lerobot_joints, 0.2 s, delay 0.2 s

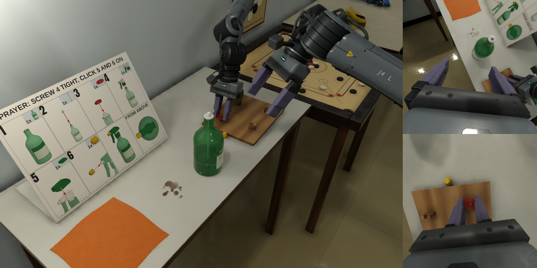R joints 30 40 -74 91 -38 -36 -118, 387 -151 39, 20 21 -96, 73 -68 0, 25. L joints 1 20 -37 128 -66 -99 -66, 354 97 252, 55 7 -83, 14 -99 0, 94. Torso joints 599. Base. Camera 643 749 705, -16 -76 -63, -98 20 0
{"right_j1.pos": 29.5, "right_j2.pos": 40.4, "right_j3.pos": -74.0, "right_j4.pos": 91.1, "right_j5.pos": -38.1, "right_j6.pos": -35.6, "right_j7.pos": -118.1, "right_grip.pos": 27, "left_j1.pos": 1.1, "left_j2.pos": 19.8, "left_j3.pos": -37.0, "left_j4.pos": 128.0, "left_j5.pos": -66.4, "left_j6.pos": -99.3, "left_j7.pos": -66.1, "left_grip.pos": 100, "t1.pos": 599.4, "forward.pos": 0.0, "left.pos": 0.0, "turn_left.pos": 0.0}

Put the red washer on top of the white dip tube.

{"right_j1.pos": 29.9, "right_j2.pos": 41.3, "right_j3.pos": -73.4, "right_j4.pos": 93.1, "right_j5.pos": -39.6, "right_j6.pos": -36.2, "right_j7.pos": -116.7, "right_grip.pos": 26, "left_j1.pos": 1.1, "left_j2.pos": 19.8, "left_j3.pos": -37.0, "left_j4.pos": 128.0, "left_j5.pos": -66.4, "left_j6.pos": -99.3, "left_j7.pos": -66.0, "left_grip.pos": 100, "t1.pos": 599.4, "forward.pos": 0.1, "left.pos": 0.1, "turn_left.pos": 0.0}
